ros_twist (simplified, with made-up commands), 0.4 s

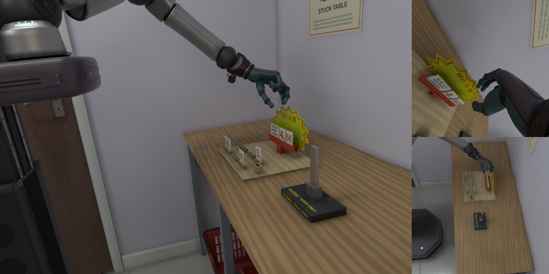R 700 175 957, 15 -54 -83, 99 6 14, 33, tips 15 23 125, 24 71 126, 6 71 126, -10 40 66, -22 39 59. Camera 277 -696 1141, 17 94 -29, 97 -21 -10

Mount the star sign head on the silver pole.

twist: {linear: {x: 0.070, y: 0.006, z: -0.004}, angular: {x: -0.04, y: 0.12, z: 0.02}}
gripper: {position: 0.017}
thumb: {thumb_x: 0.001, thumb_y: 0.007, thumb_z: -0.001}
index: {index_x: 0.000, index_y: -0.009, index_z: -0.001}
middle: {middle_x: 0.000, middle_y: -0.004, middle_z: -0.001}
ring: {ring_x: 0.000, ring_y: 0.000, ring_z: 0.000}
little: {little_x: 0.000, little_y: 0.000, little_z: 0.000}
